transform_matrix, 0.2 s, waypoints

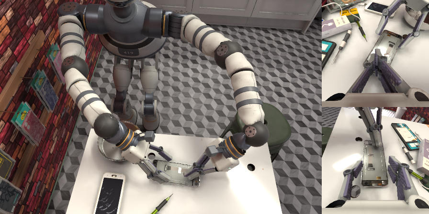R 609 201 31, 22 76 -61, 97 -12 20, 68. L 626 284 34, 29 -65 -70, -91 -40 0, 0. Camera 891 196 745, -59 -3 -81, -8 100 2
right matrix: -0.083 0.972 0.221 0.609 0.642 -0.118 0.758 0.201 0.762 0.205 -0.614 0.031; gripper: 0.068
left matrix: 0.286 -0.915 0.285 0.626 -0.643 -0.404 -0.650 0.284 0.710 0.003 -0.704 0.034; gripper: 0.000

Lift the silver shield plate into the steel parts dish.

right matrix: -0.084 0.971 0.223 0.609 0.643 -0.118 0.757 0.201 0.761 0.207 -0.615 0.032; gripper: 0.069
left matrix: 0.287 -0.915 0.285 0.626 -0.647 -0.404 -0.647 0.285 0.707 0.001 -0.707 0.032
